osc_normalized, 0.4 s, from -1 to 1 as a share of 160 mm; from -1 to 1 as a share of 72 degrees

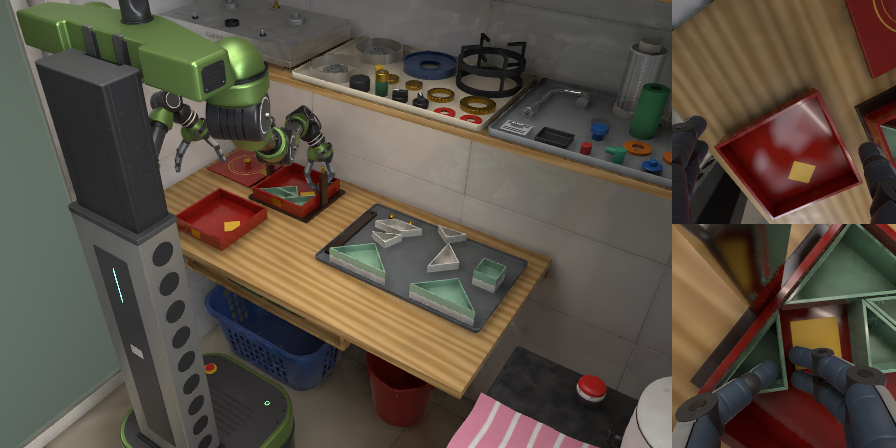R 627 -20 48, -28 -12 -95, -67 74 11, 10, tips 0 -14 144, 12 13 146, -12 13 146. L 361 256 177, 0 0 -100, 81 -58 0, 126, tips 0 75 145, 12 -74 147, -12 -74 147. Base. Camera -796 -1097 1183, 66 47 -59, 57 -82 -1

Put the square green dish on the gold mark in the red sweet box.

[0.051, -0.116, 0.526, 0.020, -0.030, -0.261, 0.81, 0.000, -0.007, 0.006, 0.000, 0.000, 0.000, 0.000, 0.006, 0.007, 0.000, 0.000, 0.000, 0.000, 0.000, 0.000, -1.00, 0.000, 0.000, 0.000, 0.000, 0.000, 0.000, 0.000, 0.000, 0.000, 0.000, 0.000, 0.000]
